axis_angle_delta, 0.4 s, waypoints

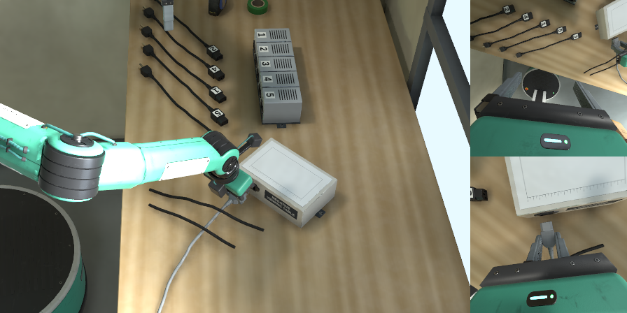R 683 -341 46, 26 21 -94, 61 -79 0, 26. L 577 -12 338, 0 0 -100, 0 -100 0, 110. Camera 415 -1452 1424, 16 66 -74, 98 -20 3

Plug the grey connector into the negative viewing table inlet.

right position: 0.5 0.1 0.0; rotation: 0.14 0.29 -0.95 0.8; gripper: 0.0
left position: 0.0 0.0 0.0; rotation: -0.79 -0.61 0.00 0.1
